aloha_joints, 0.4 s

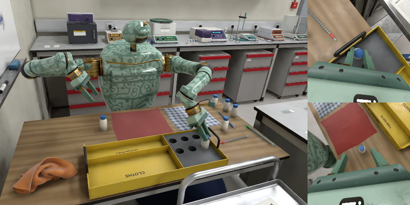R joints 116 90 -73 134 -85 90 -48, 396 -261 985, 19 54 -82, 94 -35 -1, 71. L joints 116 20 -103 72 -145 103 63, 719 194 885, 43 37 -82, 65 -76 0, 26. Torso joints 168. Base. Camera 1433 -330 1462, -84 31 -44, 32 95 5
[2.031, 0.349, -1.800, 1.264, -2.538, 1.793, 1.097, 0.24, 2.030, 1.569, -1.274, 2.346, -1.478, 1.577, -0.840, 0.65, 0.168, 0.000, 0.000, 0.000]

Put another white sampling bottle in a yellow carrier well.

[2.031, 0.350, -1.801, 1.266, -2.538, 1.793, 1.098, 0.34, 2.030, 1.569, -1.274, 2.346, -1.478, 1.578, -0.840, 0.65, 0.168, 0.000, 0.000, 0.000]
